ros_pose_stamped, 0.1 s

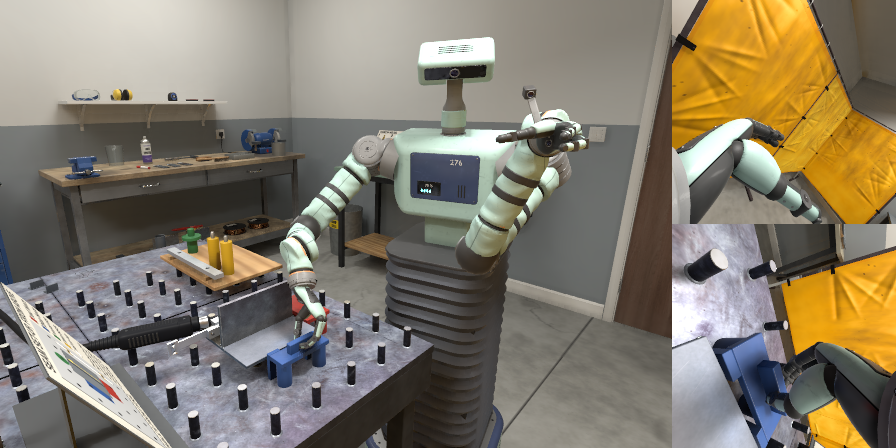R 571 -137 828, 49 -17 -86, 14 98 -11, 9, tips 14 27 104, 18 48 104, 7 47 105. L 532 259 1266, 88 -46 -8, -47 -88 -5, 81, tips 13 10 103, 18 -89 104, 3 -89 105. Base. Camera 1181 337 1313, -81 -51 -28, -53 85 -1
right_pose: {position: {x: 0.5708, y: -0.1371, z: 0.8281}, orientation: {x: 0.056, y: 0.962, z: -0.071, w: 0.258}}
right_gripper: {position: 0.0085}
right_thumb: {thumb_x: 0.0138, thumb_y: 0.0265, thumb_z: 0.1038}
right_index: {index_x: 0.0178, index_y: 0.0483, index_z: 0.1038}
right_middle: {middle_x: 0.0073, middle_y: 0.0470, middle_z: 0.1049}
left_pose: {position: {x: 0.5319, y: 0.2593, z: 1.2661}, orientation: {x: 0.710, y: -0.193, z: 0.661, w: 0.147}}
left_gripper: {position: 0.0806}
left_thumb: {thumb_x: 0.0127, thumb_y: 0.0103, thumb_z: 0.1033}
left_index: {index_x: 0.0178, index_y: -0.0890, index_z: 0.1043}
left_middle: {middle_x: 0.0034, middle_y: -0.0895, middle_z: 0.1053}
base: {forward: 0.0000, left: 0.0000, turn_left: 0.000}

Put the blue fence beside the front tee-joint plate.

right_pose: {position: {x: 0.5704, y: -0.1372, z: 0.8276}, orientation: {x: 0.055, y: 0.962, z: -0.072, w: 0.258}}
right_gripper: {position: 0.0088}
right_thumb: {thumb_x: 0.0132, thumb_y: 0.0259, thumb_z: 0.1039}
right_index: {index_x: 0.0178, index_y: 0.0501, index_z: 0.1039}
right_middle: {middle_x: 0.0064, middle_y: 0.0486, middle_z: 0.1049}
left_pose: {position: {x: 0.5314, y: 0.2592, z: 1.2664}, orientation: {x: 0.710, y: -0.193, z: 0.661, w: 0.146}}
left_thumb: {thumb_x: 0.0127, thumb_y: 0.0102, thumb_z: 0.1033}
base: {forward: 0.0000, left: 0.0001, turn_left: 0.000}
